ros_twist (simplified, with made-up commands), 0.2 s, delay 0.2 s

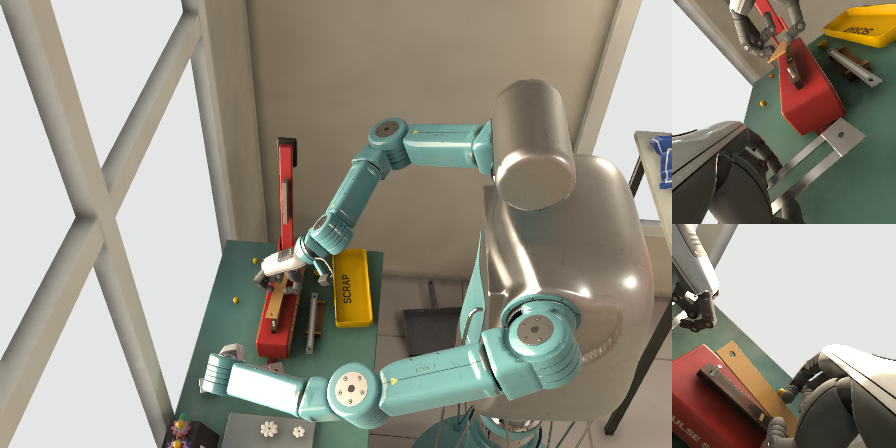R 548 -98 887, 8 -1 -100, 100 1 8, 10, tips 17 28 107, 18 63 108, 6 44 67. L 600 92 813, -6 -4 -100, -33 94 -2, 18, tips 16 -24 106, 17 -69 108, 6 -45 63. Base. Camera 309 914 2119, 8 -71 -70, -99 -11 0

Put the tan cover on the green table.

right_twist: {linear: {x: -0.005, y: -0.001, z: -0.034}, angular: {x: 0.00, y: 0.00, z: 0.00}}
right_gripper: {position: 0.007}
right_thumb: {thumb_x: 0.000, thumb_y: 0.000, thumb_z: 0.000}
right_index: {index_x: 0.000, index_y: 0.000, index_z: 0.000}
right_middle: {middle_x: 0.000, middle_y: 0.000, middle_z: 0.000}
left_twist: {linear: {x: 0.000, y: 0.000, z: 0.000}, angular: {x: 0.00, y: 0.00, z: 0.00}}
left_gripper: {position: 0.003}
left_thumb: {thumb_x: 0.000, thumb_y: 0.000, thumb_z: 0.000}
left_index: {index_x: 0.000, index_y: 0.000, index_z: 0.000}
left_middle: {middle_x: 0.000, middle_y: 0.000, middle_z: 0.000}
cmd_vel: {linear: {x: 0.000, y: 0.000}, angular: {z: 0.00}}
